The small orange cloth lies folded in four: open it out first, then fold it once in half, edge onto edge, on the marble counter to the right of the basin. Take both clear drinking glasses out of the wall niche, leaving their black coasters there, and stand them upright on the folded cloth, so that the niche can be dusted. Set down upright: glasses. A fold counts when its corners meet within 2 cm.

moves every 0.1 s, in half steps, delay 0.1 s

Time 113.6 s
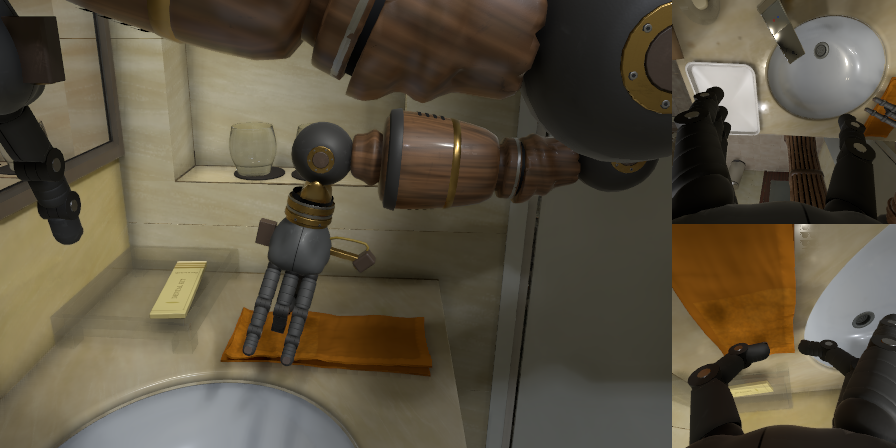C519 R482596425476597499491496400030t500476628i523602630m500523631r477601631e582537424 L454532325500600500507500600126t500576645i523426647m500426647r477426647e535503319

R503504499
hold
hold
R494516500
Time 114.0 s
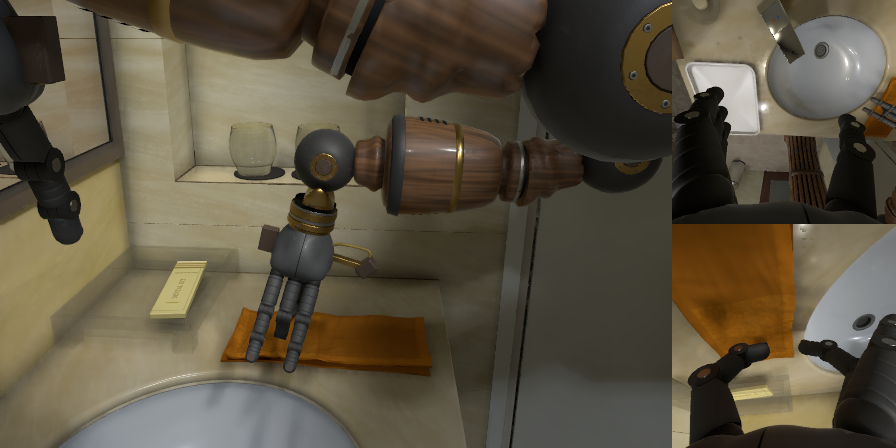C519 R483597425476597499491496400030t500476628i523602630m500523631r477601631e582537423 L454532325500600500507500600126t500576645i523426647m500426647r477426647e535503319

R487532500
R485536502
R484536503500502500500
R489526503
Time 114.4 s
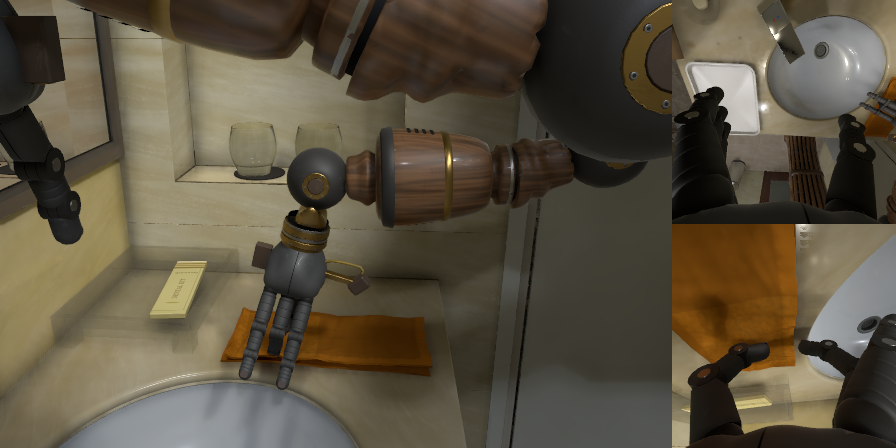C519 R480604425476597499491496400030t500476628i523602630m500523631r477601631e579536424 L454532325500600500507500600126t500576645i523426647m500426647r477426647e535503319

R496516501
R500512500
R500510500
R500506500
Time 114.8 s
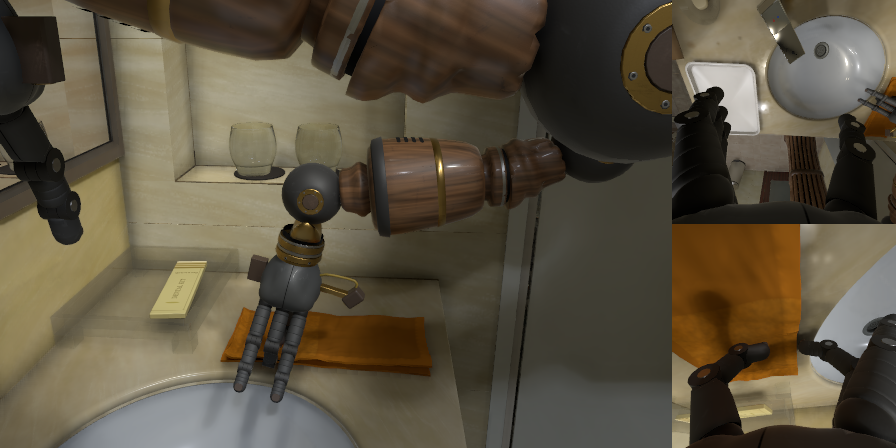C519 R479608425476597499490496401030t500476628i523602630m500523631r477601631e577534425 L454532325500600500507500600126t500576645i523426647m500426647r477426647e535503319

hold
R502500501
Rt500504501m500495500r500502498
hold
Rt500504501m500495500
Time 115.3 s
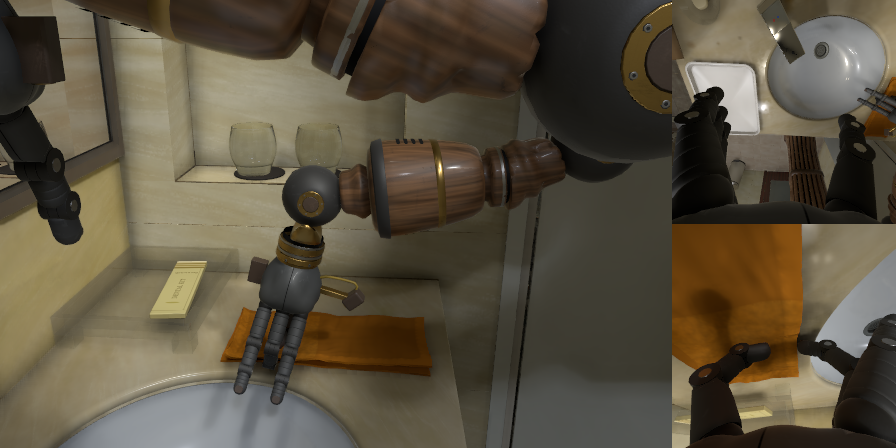C519 R479609426476597499490497401026t500477629i523602630m500521631r477601631e577534425 L454532325500600500507500600126t500576645i523426647m500426647r477426647e535503319

Rt500503500m500495500
Rt500503500m500495500
Rt500503500m500495500
Rt500503500m500495500
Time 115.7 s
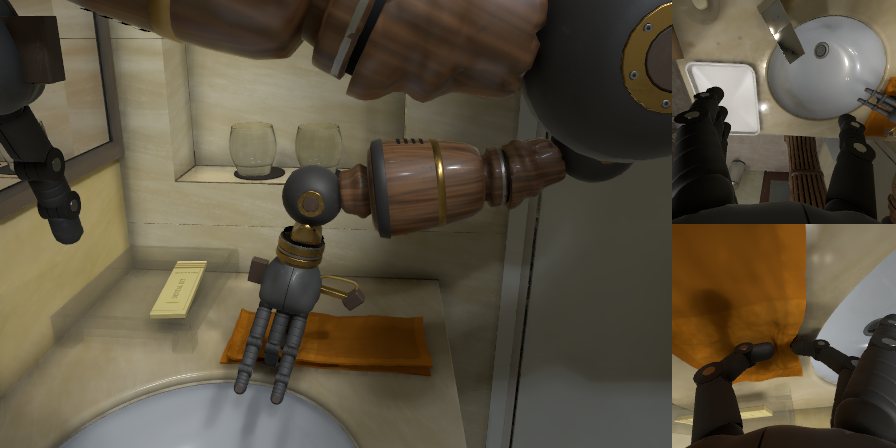C519 R479609426476597499490497401016t500481629i523602630m500515631r477600631e577534425 L454532325500600500507500600126t500576645i523426647m500426647r477426647e535503319

Rt500504500m500495500
Rt500504500m500495500
Rt500504500m500495500
Rt500504500m500494500
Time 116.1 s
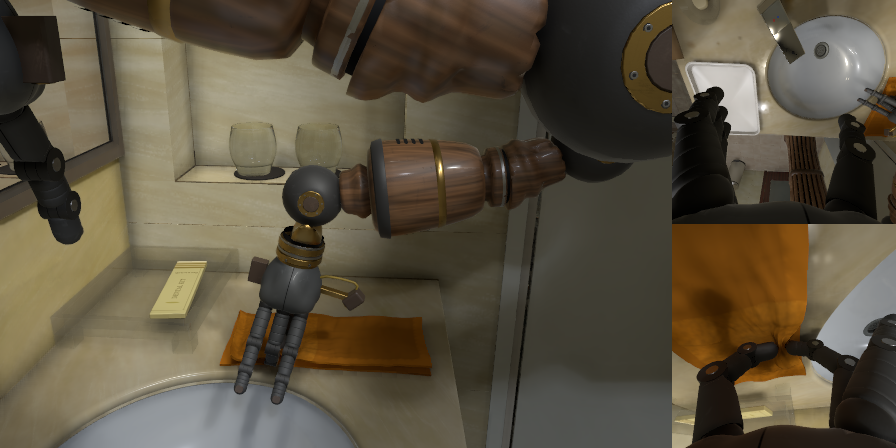C519 R479609426476597499490497401007t500485629i523602630m500509631r477600631e577534425 L454532325500600500507500600126t500576645i523426647m500426647r477426647e535503319

Rt500504500m500494500
Rt500505499m500494499
Rt500500499m500498498
Rt500503498i500500499m500494496r500501499
Rt500505497i500497502m500490494r500498501
Rt500507497i500494505m500488493r500495504
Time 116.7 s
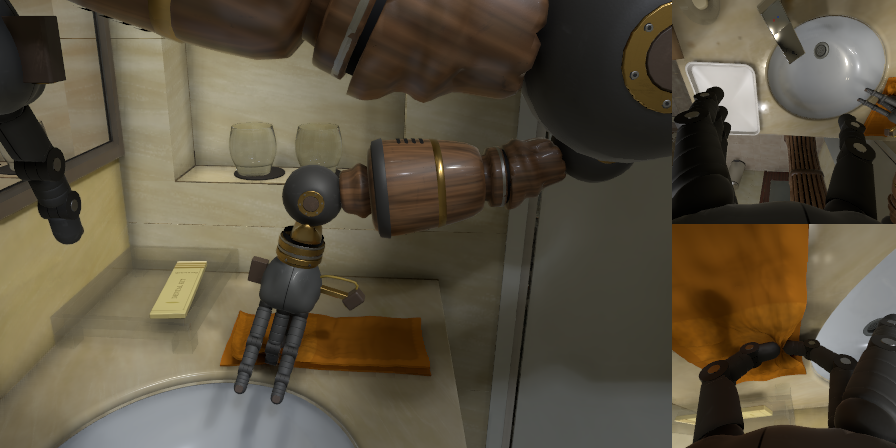C519 R479608426476597499490496401003t500486629i523601631m500507632r477600631e577534425 L454532325500600500507500600126t500576645i523426647m500426647r477426647e535503319

Rt500507497i500494505r500494505
Ri500495503r500495503
Ri500496502r500497502
R500500500i500497502r500497502
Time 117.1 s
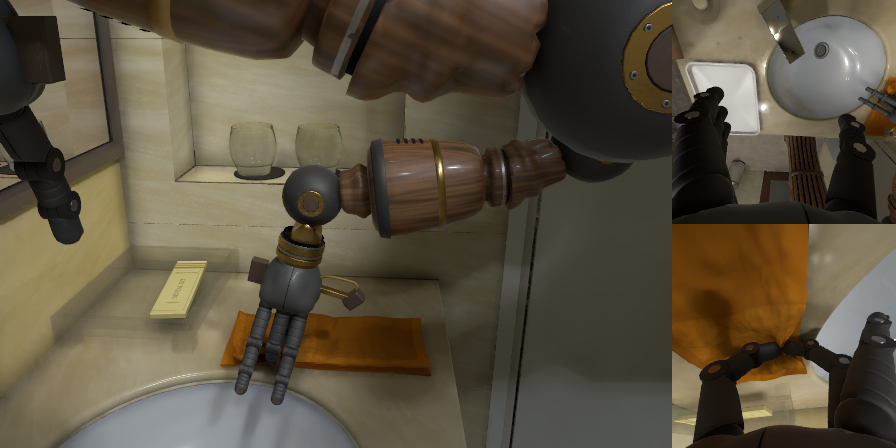C519 R479608426476597499490496401001t500487629i523592638m500506631r477592638e577534425 L454532325500600500507500600126t500576645i523426647m500426647r477426647e535503319

Ri500493504r500494503
Rr500495503
Rr500496502
R500498500i500496502r500495503
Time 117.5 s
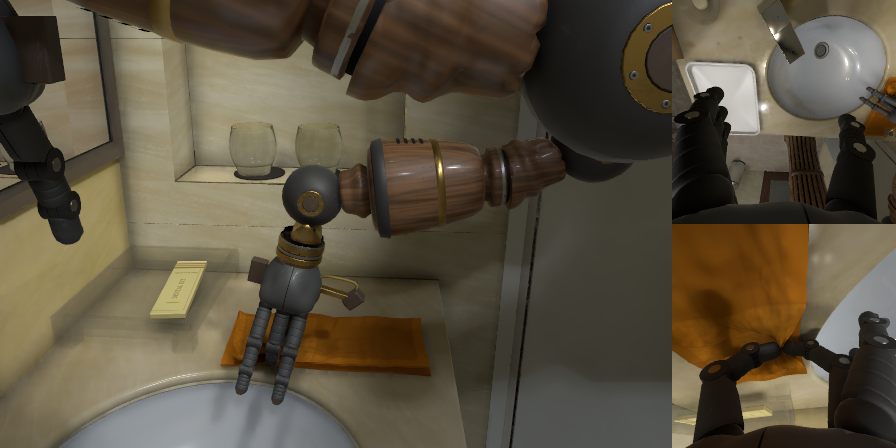C519 R479608426476597499490496401001t500487629i523585642m500506632r477586641e577534425 L454532325500600500507500600126t500576645i523426647m500426647r477426647e535503319

Ri500496502
R501492503i500496502
R501478509i500497501
R502468513i500497501
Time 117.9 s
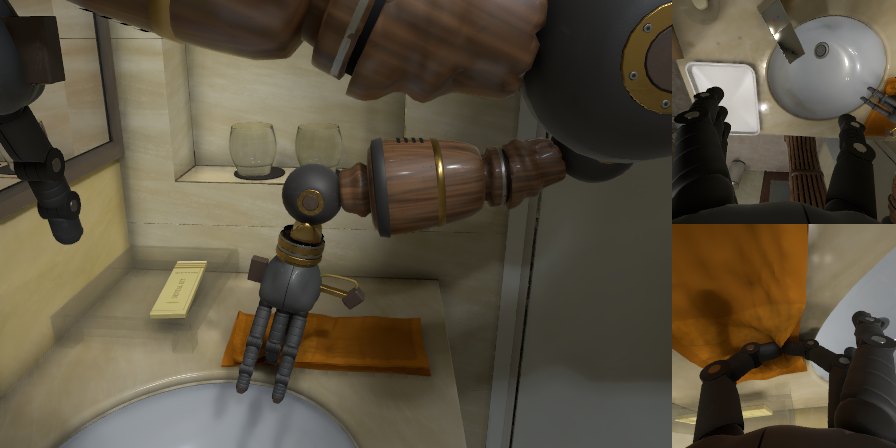C519 R479608426476597499490496401001t500487629i523581644m500506632r477582644e577534425 L454532325500600500507500600126t500576645i523426647m500426647r477426647e535503319

R502466513
R501476509
R499490504
hold
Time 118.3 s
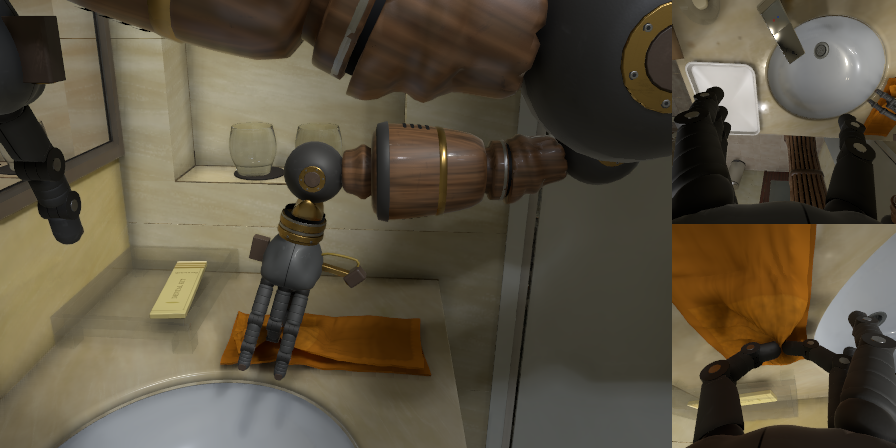C519 R479601428476597499490496401001t500487629i523578645m500506632r477581644e578535427 L454532325500600500507500600126t500576645i523426647m500426647r477426647e535502319

R500498500
hold
hold
hold
R502482513504498499500
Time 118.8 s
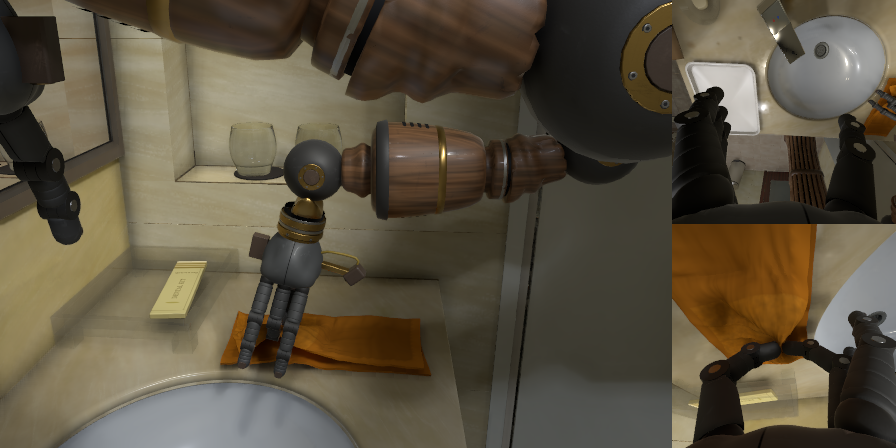C519 R479601428476597499490496401001t500487629i523578645m500506632r477581644e578535427 L454532325500600500507500600126t500576645i523426647m500426647r477426647e535503319

R502464528507496498500
R501454536509496499500
R503452545509496497500
R504456554509496497500
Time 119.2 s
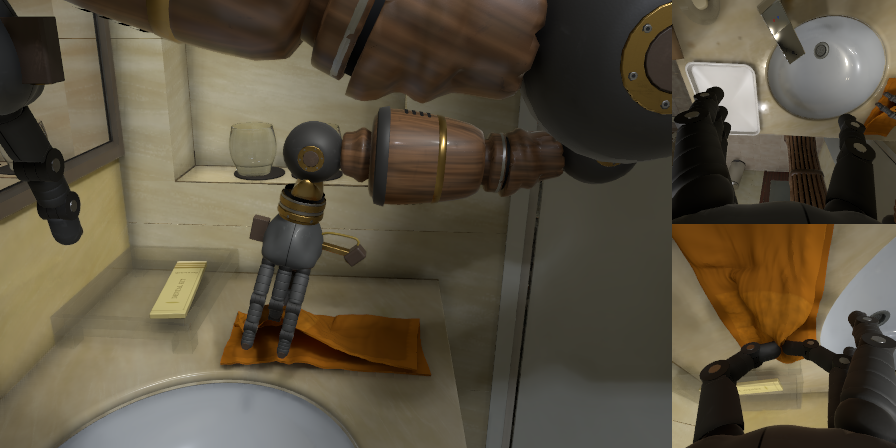C519 R479595434477597503493501400001t500487629i523578645m500506632r477581644e579535428 L454532325500600500507500600126t500576645i523426647m500426647r477426647e535503319

R502460559509498497500
R503466566509500497500
R504474568507500498500
R503490570506500500500
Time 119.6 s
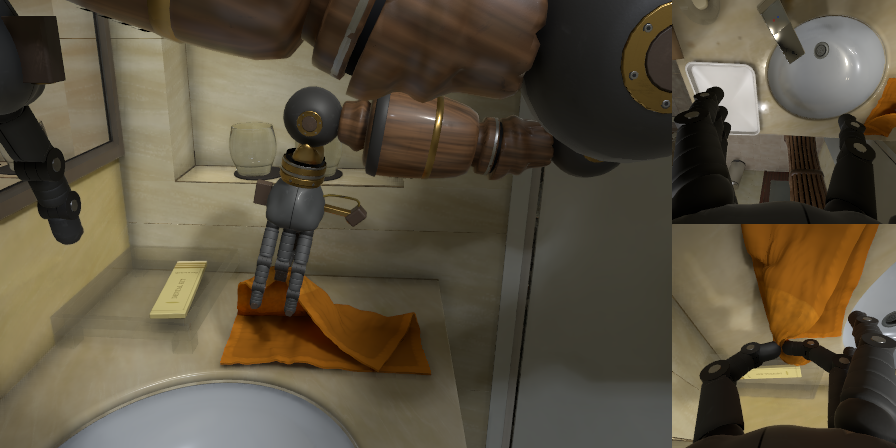C519 R480586447479597509495508400001t500487629i523578645m500506632r477581644e578535435 L454532325500600500507500600126t500576645i523426647m500426647r477426647e535503319

R505504573508500500500
R505518571508500500500
R504528566506500500500
R504534556504500501500
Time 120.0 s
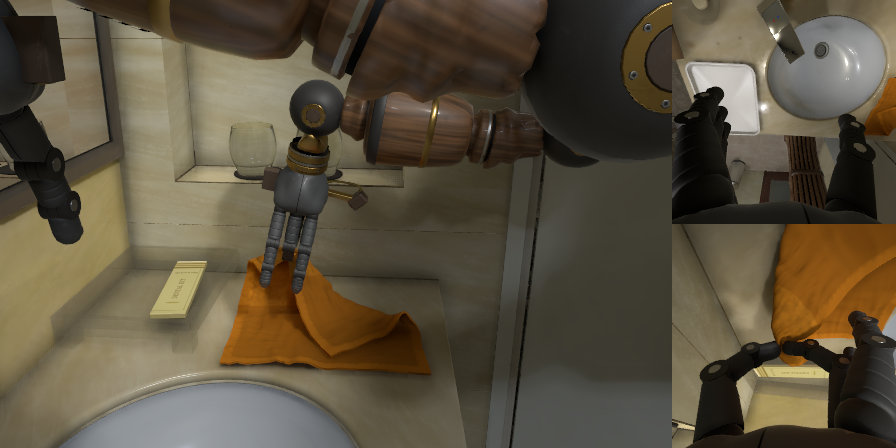C519 R481586463479597515495514401001t500487629i523578645m500506632r477581644e578534445 L454532325500600500507500600126t500576645i523426647m500426647r477426647e535503319

R501536544
R503540537502500501500
R503542530
R502538521
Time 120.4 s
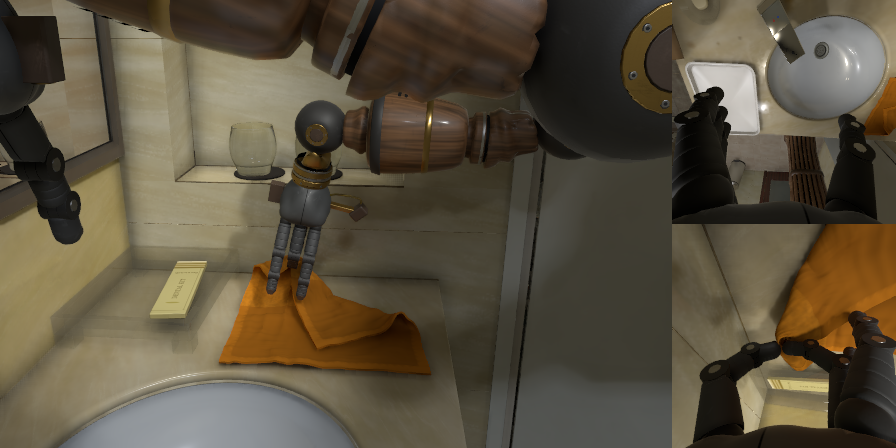C519 R482595474479596517495516401001t500487629i523578645m500506632r477581644e579533451 L454532325500600500507500600126t500576645i523426647m500426647r477426647e535503319

R501528517r500501499
R501514509t500502498i500506497m500496496r500506496
R500504500t500494499i500516491m500508498r500512493
R502500494t500488501i500518489m500516499r500513491
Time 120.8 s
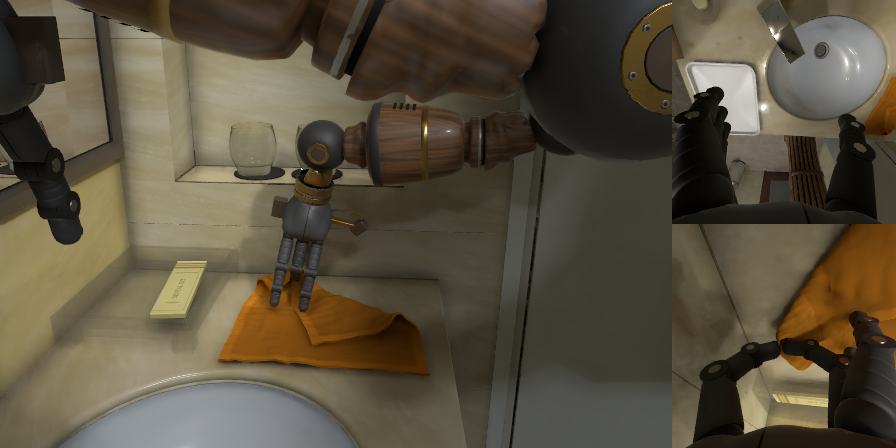C519 R482601478479596517495516401001t500487629i523579644m500506632r477582643e578532452 L454532325500600500507500600126t500576645i523426647m500426647r477426647e535503319

R500500492t500488501i500515490m500517500r500513491
Rt500492501i500512491m500511501r500510492
Rr500508494
Rt500499500m500501500
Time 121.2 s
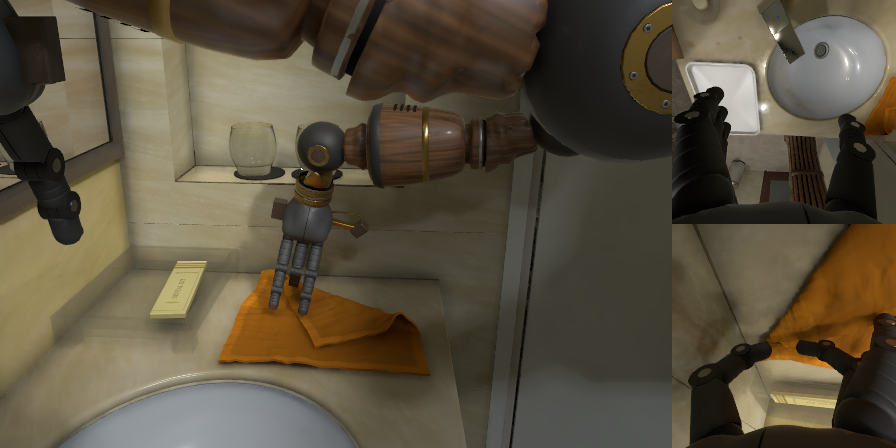C519 R482602477479596517495516401027t500477629i523599632m500522631r477599632e578532452 L454532325500600500507500600126t500576645i523426647m500426647r477426647e535503319

hold
hold
hold
R501490496
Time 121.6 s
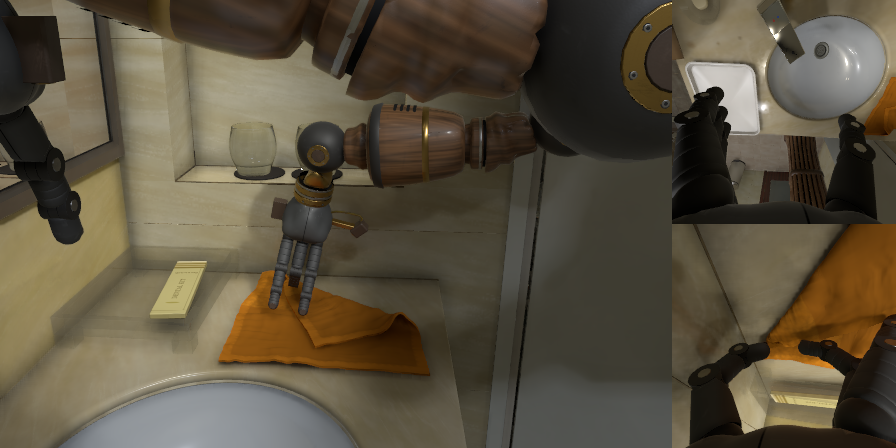C519 R482602477479596517495516401029t500476629i523603629m500523631r477602629e578532452 L454532325500600500507500600126t500576645i523426647m500426647r477426647e535503319

R500482492
R500472492
R500462492
R503454490
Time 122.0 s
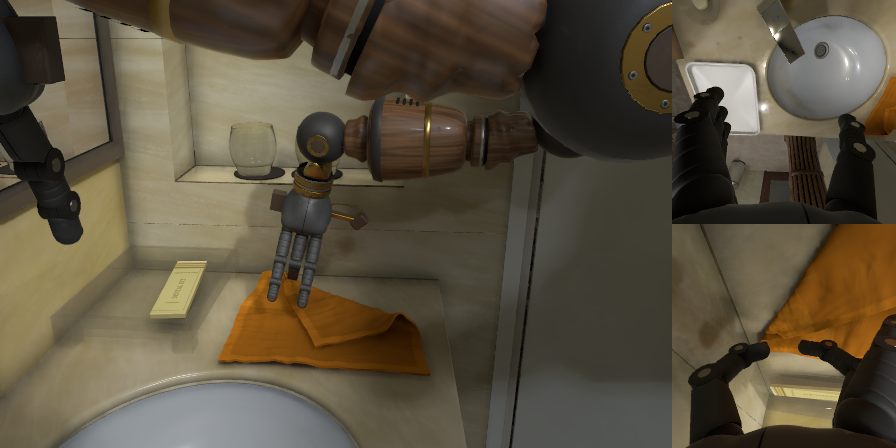C519 R482597475479596517495516401029t500476629i523603629m500523631r477602629e578533451 L454532325500600500507500600126t500576645i523426647m500426647r477426647e535503319

R507452485499498497500
R522466463496490492500
R539486435492480487500
R551498417490476484500
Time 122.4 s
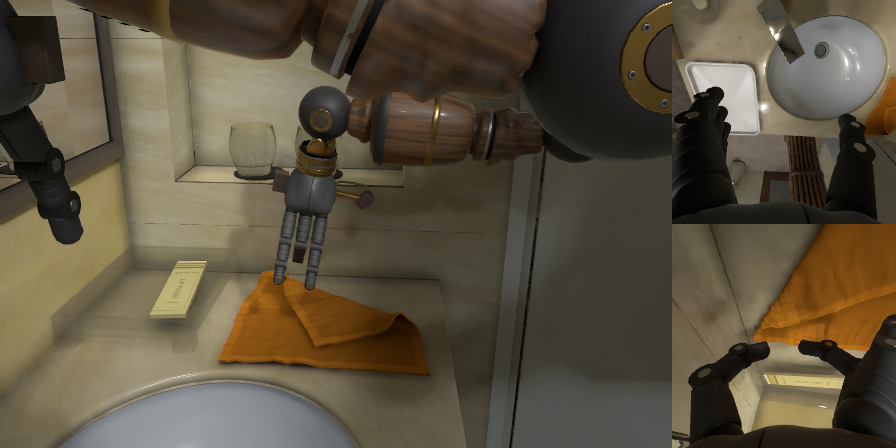C519 R485588468482597513501514401029t500476629i523603629m500523631r477602629e581534450 L454532325500600500507500600126t500576645i523426647m500426647r477426647e535502319

R555502412489474482500
R556504413489474482500
R554504414489476482500
R549506423488478484500
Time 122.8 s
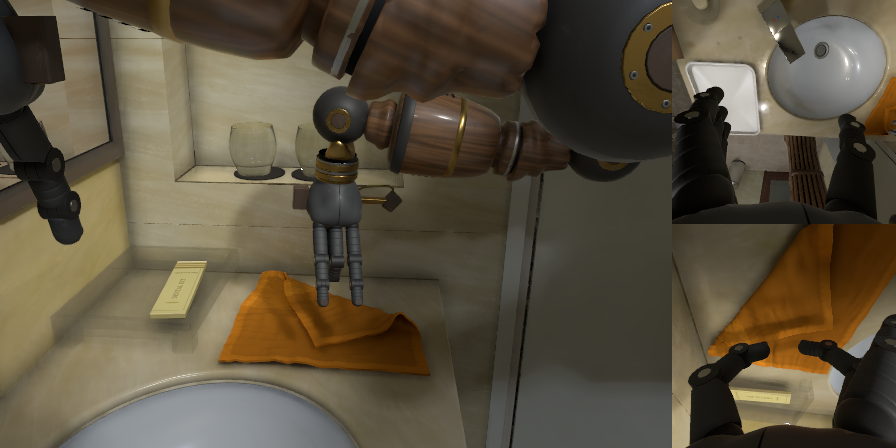C519 R498589449493600503522504402029t500476629i523603629m500523631r477602629e586538441 L454532325500600500507500600126t500576645i523426647m500426647r477426647e535502319

R539508437492480487500
R525516462494488492500
R511524485497496495500
R503518497
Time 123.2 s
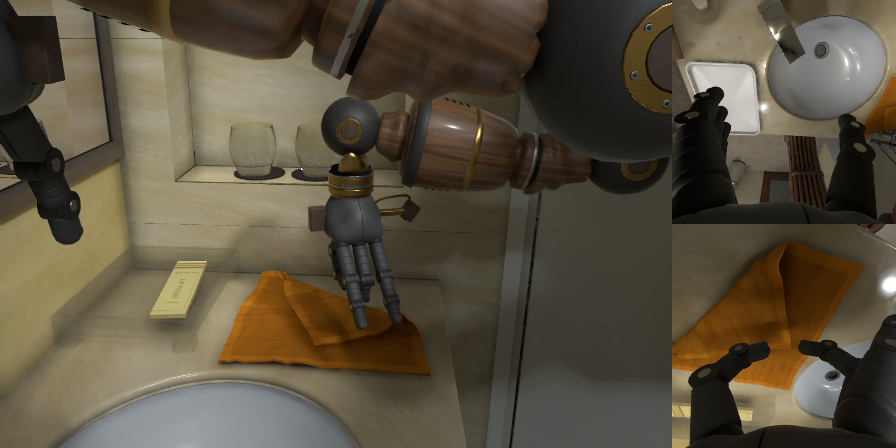C519 R505592437501600497533497406029t500476629i523603629m500523631r477602629e590540433 L454532325500600500507500600126t500576645i523426647m500426647r477426647e535502319

R500506500
R500500500
hold
R500500500
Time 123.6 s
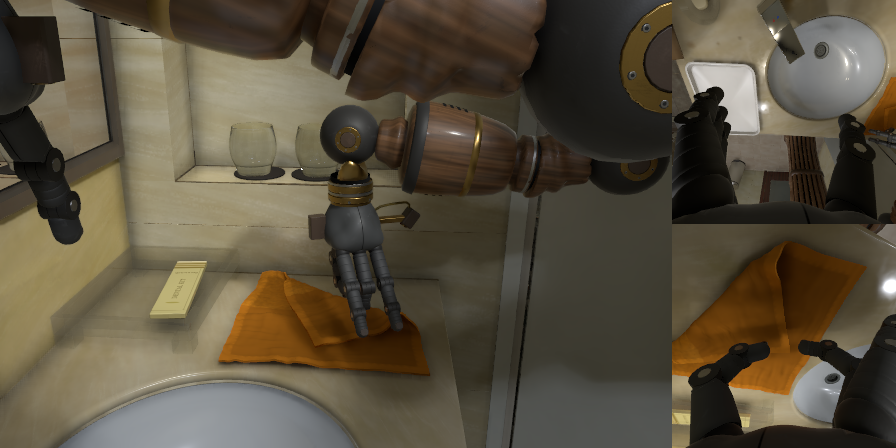C519 R505594437502600497533496406029t500476629i523603629m500523631r477602629e590540433 L454532325500600500507500600126t500576645i523426647m500426647r477426647e535503319

R492514500500506500500
R485528500500512500500
R482536498500516500500
R480540498499516502500
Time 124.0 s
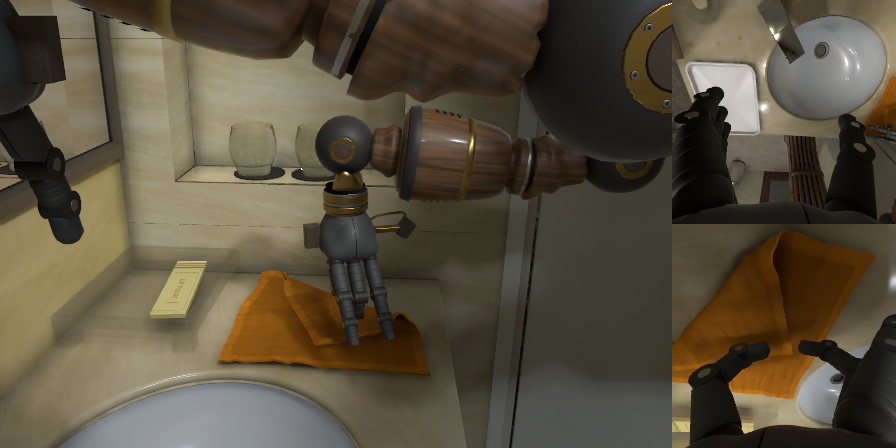C519 R503598436502600497527496404029t500476629i523603629m500523631r477602629e588540433 L454532325500600500507500600126t500576645i523426647m500426647r477426647e535503319

R482538498499514502500
R484532499500512500500
R490522499500508500500
R494514498501506503500
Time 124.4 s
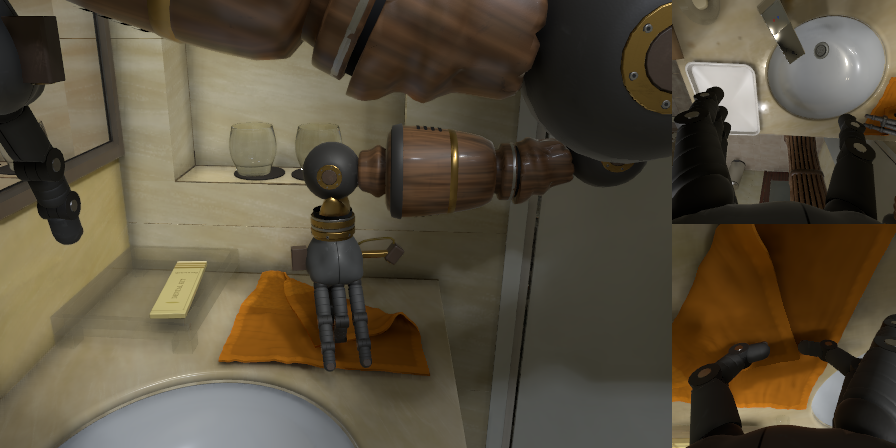C519 R499606436501600496517496402029t500476629i523603629m500523631r477602629e583538433 L454532325500600500507500600126t500576645i523426647m500426647r477426647e535503319

R498510499
R500510500500500500500
hold
hold
